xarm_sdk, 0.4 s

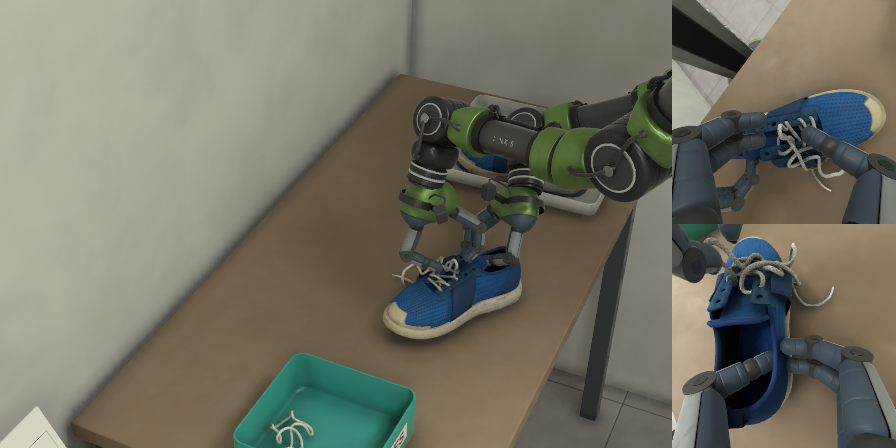R 486 17 55, 37 55 -75, 82 -57 -1, 1, tips 0 -11 128, 12 5 130, -12 8 131. L 491 107 110, -46 8 -88, 73 60 -33, 34, tips 0 26 129, 12 -25 131, -12 -25 131. Base. Camera 23 1438 1213, 37 -72 -59, -89 -45 -1
right.set_servo_cartesian([485.9, 16.8, 55.0, -179.3, -41.3, 55.0])
right.set_gripper_position(5)
right.move_thumb(0.0, -11.3, 127.9)
right.move_index(11.5, 5.4, 129.7)
right.move_middle(-11.5, 7.7, 131.2)
left.set_servo_cartesian([490.8, 107.0, 109.9, -159.5, -19.6, 122.3])
left.set_gripper_position(228)
left.move_thumb(0.0, 26.0, 129.5)
left.move_index(11.5, -25.0, 131.0)
left.move_middle(-11.5, -24.9, 130.5)
base.move(0.0, 0.0, 0.0)

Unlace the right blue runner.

right.set_servo_cartesian([482.6, 13.8, 47.9, -180.3, -42.0, 56.2])
right.set_gripper_position(0)
right.move_thumb(0.0, 4.1, 117.6)
right.move_index(11.5, -4.7, 123.6)
right.move_middle(-11.5, -6.3, 122.2)
left.set_servo_cartesian([508.0, 92.8, 134.1, -159.5, -11.9, 133.3])
left.move_thumb(0.0, 25.9, 129.0)
left.move_index(11.5, -24.9, 131.1)
left.move_middle(-11.5, -24.6, 130.4)
base.move(0.1, -0.1, 0.0)
